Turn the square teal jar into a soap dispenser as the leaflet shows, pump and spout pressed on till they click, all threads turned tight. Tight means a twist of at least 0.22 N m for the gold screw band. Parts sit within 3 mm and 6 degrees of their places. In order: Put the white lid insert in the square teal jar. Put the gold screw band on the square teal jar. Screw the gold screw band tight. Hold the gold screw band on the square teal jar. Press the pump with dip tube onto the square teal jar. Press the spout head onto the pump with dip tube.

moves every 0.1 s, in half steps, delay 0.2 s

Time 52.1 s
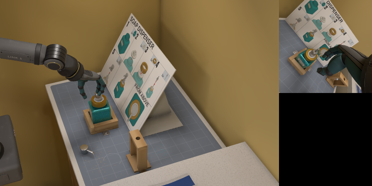C539 R457726522500600499583500555036t512515604i520563605m505563605e361665506

R475608405500442500500
R479616428500456500500
R485614448500468500500
R491594469
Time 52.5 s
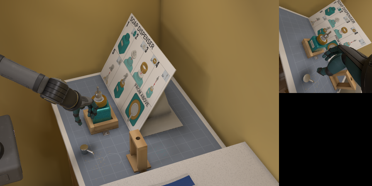C539 R453741506500600500561500579036t512515604i520563605m505563605e370666500

R496572484
R499542494
R500522498500498500500
hold
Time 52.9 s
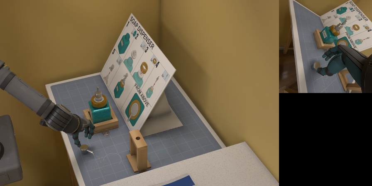C539 R451755501500600500552500585036t512515604i520563605m505563605e377668497

hold
hold
hold
hold
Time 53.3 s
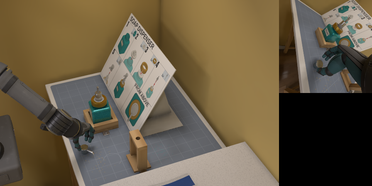C539 R451757501500600500552500586036t512515604i520563605m505563605e378668496

R500516500
R500532502t500503500i500497500m500497500
R500542502t500509500i500491500m500491500
R502540500498500500500t500512500i500488500m500488500
R502528500t500507500i500493500m500494500
Rt501504499i500499499m500499499
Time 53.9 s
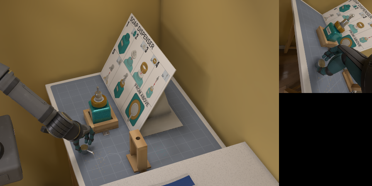C539 R451761501500600500552500586025t512520604i520558606m505558606e380669495

Rt501509496i499498498m500498497
Rt502516494i499494497m500494496
Rt501514495
R500500500t501513496i499491498m500493498
